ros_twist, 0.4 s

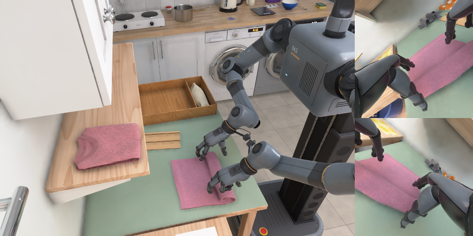R 450 18 874, 6 3 -100, 100 0 6, 96, tips 17 -11 122, 28 100 125, 6 105 124, -13 40 67. L 449 183 874, 6 -5 -100, -100 0 -6, 96, tips 17 12 122, 29 -104 124, 6 -105 124, -13 -41 67. Base. Camera 686 715 1699, -10 -76 -64, -98 17 -5

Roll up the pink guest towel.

right_twist: {linear: {x: -0.007, y: 0.000, z: -0.001}, angular: {x: 0.01, y: -0.07, z: 0.00}}
right_gripper: {position: 0.088}
right_thumb: {thumb_x: 0.000, thumb_y: 0.011, thumb_z: 0.004}
right_index: {index_x: -0.001, index_y: -0.008, index_z: 0.003}
right_middle: {middle_x: 0.000, middle_y: -0.010, middle_z: 0.002}
right_ring: {ring_x: 0.000, ring_y: 0.000, ring_z: 0.000}
left_twist: {linear: {x: -0.013, y: -0.002, z: -0.001}, angular: {x: 0.00, y: -0.06, z: 0.00}}
left_gripper: {position: 0.088}
left_thumb: {thumb_x: 0.000, thumb_y: -0.013, thumb_z: 0.004}
left_index: {index_x: -0.001, index_y: 0.008, index_z: 0.002}
left_middle: {middle_x: 0.000, middle_y: 0.011, middle_z: 0.002}
left_ring: {ring_x: 0.000, ring_y: 0.000, ring_z: 0.000}
cmd_vel: {linear: {x: 0.000, y: 0.000}, angular: {z: 0.000}}
